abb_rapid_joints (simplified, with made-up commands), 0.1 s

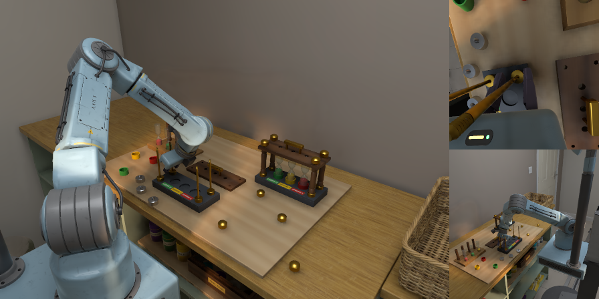R joints -56 57 -55 118 70 89 8, 488 248 65, 0 58 -82, 100 -1 0, 33. Torso joints 571. Base. Camera -135 -514 614, 67 59 -45, 65 -76 -1
MoveAbsJ [-56.5,57.5,-55.0,117.7,70.1,88.8,8.2], v10, fine, tool0;
g_MoveTo 32.5;
Set_torso [570.9];
Set_base [0.0,0.0,0.0];

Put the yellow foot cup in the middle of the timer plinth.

MoveAbsJ [-58.3,54.0,-57.9,117.4,66.3,89.4,11.7], v200, fine, tool0;
Set_base [0.0,-0.2,0.0];
